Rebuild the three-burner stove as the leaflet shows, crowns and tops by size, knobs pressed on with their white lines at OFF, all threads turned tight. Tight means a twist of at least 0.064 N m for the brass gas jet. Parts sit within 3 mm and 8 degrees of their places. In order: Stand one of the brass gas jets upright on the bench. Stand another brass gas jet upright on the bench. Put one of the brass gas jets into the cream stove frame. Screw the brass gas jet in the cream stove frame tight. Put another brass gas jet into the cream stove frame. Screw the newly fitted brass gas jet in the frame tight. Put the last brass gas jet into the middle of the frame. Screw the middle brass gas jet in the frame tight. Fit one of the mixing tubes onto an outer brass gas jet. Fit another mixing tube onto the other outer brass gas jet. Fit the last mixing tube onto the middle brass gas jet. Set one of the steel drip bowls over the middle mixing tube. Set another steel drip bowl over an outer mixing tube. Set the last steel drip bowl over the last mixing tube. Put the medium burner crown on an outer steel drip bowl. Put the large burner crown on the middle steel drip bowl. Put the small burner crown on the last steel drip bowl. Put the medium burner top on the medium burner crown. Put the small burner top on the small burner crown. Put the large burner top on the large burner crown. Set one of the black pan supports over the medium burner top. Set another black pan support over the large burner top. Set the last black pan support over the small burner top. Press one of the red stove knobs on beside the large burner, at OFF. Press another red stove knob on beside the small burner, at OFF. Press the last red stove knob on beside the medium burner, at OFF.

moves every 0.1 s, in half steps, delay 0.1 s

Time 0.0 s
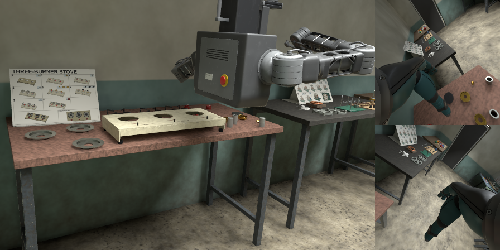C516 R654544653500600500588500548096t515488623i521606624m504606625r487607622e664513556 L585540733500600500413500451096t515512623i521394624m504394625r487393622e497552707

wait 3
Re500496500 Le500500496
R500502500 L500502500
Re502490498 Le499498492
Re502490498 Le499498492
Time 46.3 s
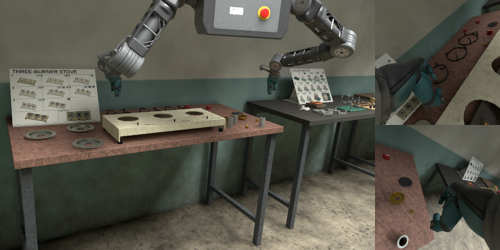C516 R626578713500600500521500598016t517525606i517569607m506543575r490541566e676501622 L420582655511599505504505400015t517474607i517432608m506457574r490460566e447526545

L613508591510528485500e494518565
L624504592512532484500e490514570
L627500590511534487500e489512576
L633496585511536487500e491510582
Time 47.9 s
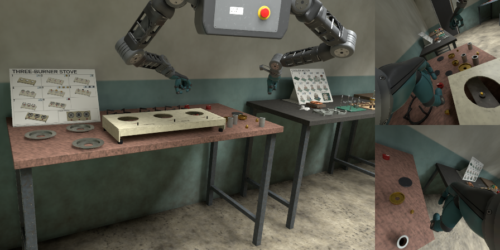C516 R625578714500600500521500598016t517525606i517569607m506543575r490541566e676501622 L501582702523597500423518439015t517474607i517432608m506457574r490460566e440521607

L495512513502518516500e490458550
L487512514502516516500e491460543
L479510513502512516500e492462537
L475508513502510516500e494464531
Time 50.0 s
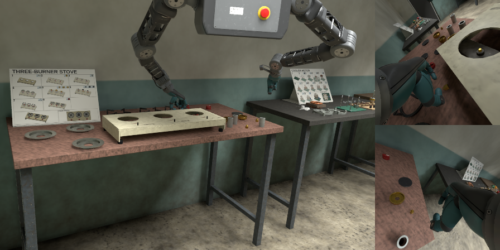C516 R626578714500600500521500598016t517525606i517569607m506543574r490541566e676501622 L493611708500600500411500454015t517474607i517432608m506457574r490460566e452516627

hold
hold
L504520500500506500500
L508540499500510500500
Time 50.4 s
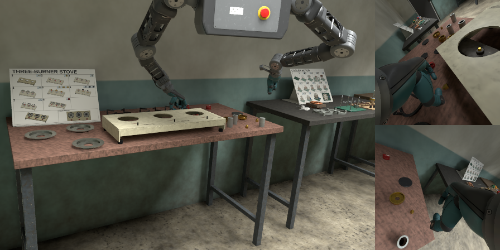C516 R625578714500600500521500598016t517525606i517569607m506543575r490541566e676501622 L493611709500600501411500454015t517474607i517432608m506457574r490460566e452516626

L512550497498512500500
L508544497
L502538500500504500500
L500534500
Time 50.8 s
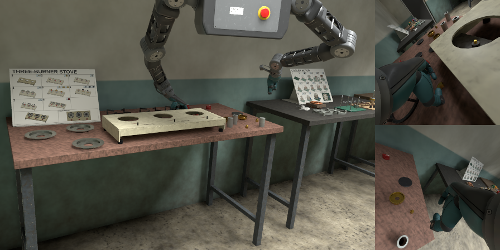C516 R626578713500600500521500598016t517525606i517569607m506543575r490541566e676501622 L494619708500600500408500460015t517474607i517432608m506457574r490460566e463518630

L502522500
hold
Li500499500
Lt501495500i501505500
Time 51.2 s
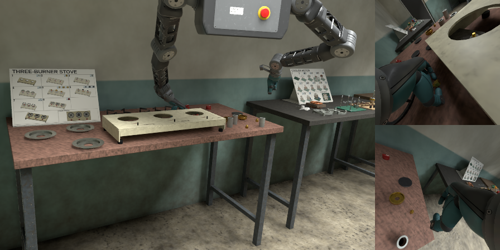C516 R626578714500600500521500598016t517525606i517569607m506543575r490541566e676501622 L495623708500600500408500461015t517474607i517432608m506457574r490460566e474518634

hold
hold
Li500505501
hold
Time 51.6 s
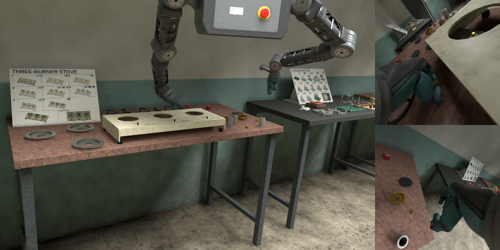C516 R625578714499600500521500598016t517525606i517569607m506543575r490541566e676501622 L494624708500600500408500461009t518470606i518436607m506457574r490460566e474518634

Lt500499500i500505500
Lt500501500i501505500
Lt500500499i500501499
Lt500497498i500503498m500500497r500500498
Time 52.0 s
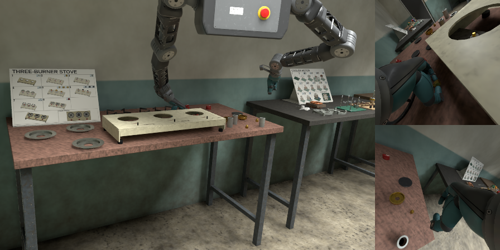C516 R625578714500600500521500598016t517525606i517569607m506543575r490541566e676501622 L495623708500600500408500461006t518470607i518440608m506457574r490460566e474518634

Lt500495498i500502498r500500497
L498498500t500495498i500504499m500500497
L500482502m500500497r500500497
L500464500i501505499m500500497r500500497
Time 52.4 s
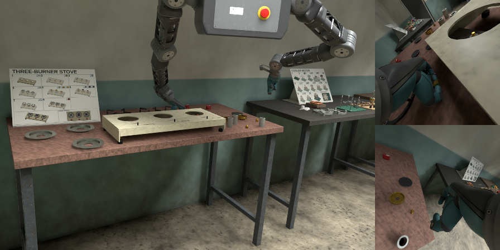C516 R625578714500600500520500598016t517525606i517569607m506543575r490541566e676501622 L494624708500600500408500461004t518468606i518441607m506457571r490460563e474518634

L498448498t500496499m500500497e404492473
L500426498m500500497r500500497e401474477
L505404495e399460482
L514396486500500500500m500500497r500499497
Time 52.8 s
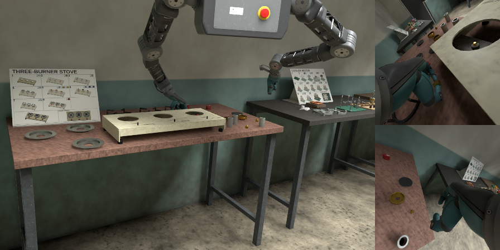C516 R625578713499600500520500598016t517525606i517569607m506543575r490541566e676501622 L494614708499600500408499461004t518467607i519441608m506457568r490460560e457516629

L527408473502500502500
L536436466515498506500
L540460461525498511500m500499498r500499498
L541478457530498513500
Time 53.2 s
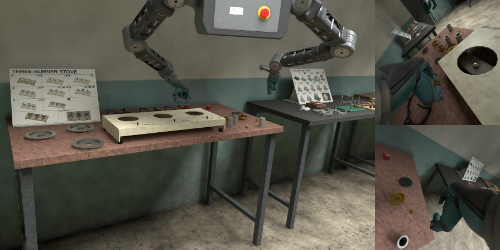C516 R625578714499600500520500598016t517525606i517569607m506543575r490541566e676501622 L498596704497600505408499460004t518467607i519441608m506457565r490459557e440508624

L545484458529498511500e473492479
L549494454529498511500e488522463
L553500452530498513500e505558439
L556502447532496512500e521582421
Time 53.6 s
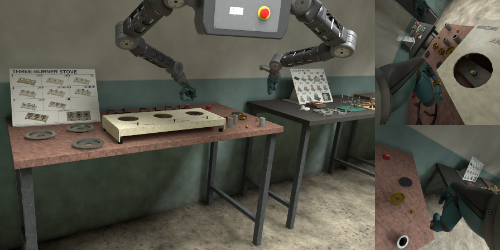C516 R625578714499600500520500598016t517525606i517569607m506543575r490541566e676501622 L507592697488596525409499459004t518467607i519441608m506456563r490458556e434507619

L556502447534496514500
L556502447536496516500
L558502447538496518500
L560502445538496518500
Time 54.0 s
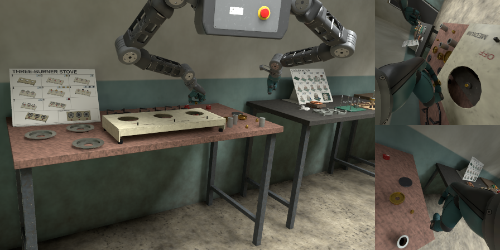C516 R625578714499600500520500598016t517525606i517569607m506543575r490541566e676501622 L518593687478587544410499456004t518467607i519441608m506456563r490458556e439522603

L560504443536496518500
L560504445537496520500t501496497m500499499r500499500
L560504447537496520500e565542440
L560504445535496520500e564534448
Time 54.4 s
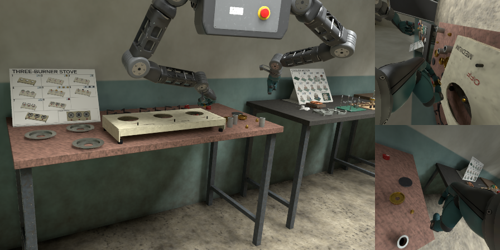C516 R625578714499600500520500598016t517525606i517569607m506543574r490541566e676501622 L531593675465568565412499453004t518467607i519441608m506455563r490458556e454536585

L558504445534496518500e563528456
L558508447536496518500
L556510449536496518500
L545514458534498518500
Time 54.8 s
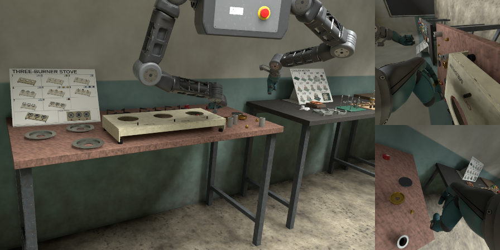C516 R625578713500600500521500598016t517525606i517569607m506543575r490541566e676501622 L541593666457549576413500451004t518467606i519441608m506455562r490457556e463540579

L527522475530498517500
L511524491522498514500
L502514500513498509500
L500504502504500504500
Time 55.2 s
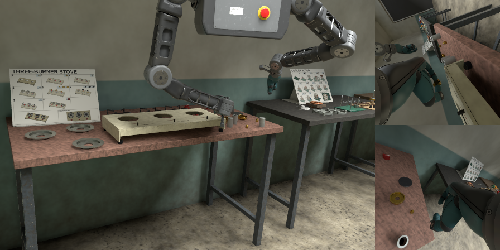C516 R625578713500600500521500598016t517525606i517569607m506543575r490541566e676501622 L547596660451528583414500449004t518467606i519441608m506455562r490457556e474543578

L498500500
hold
L500502500
L500514498
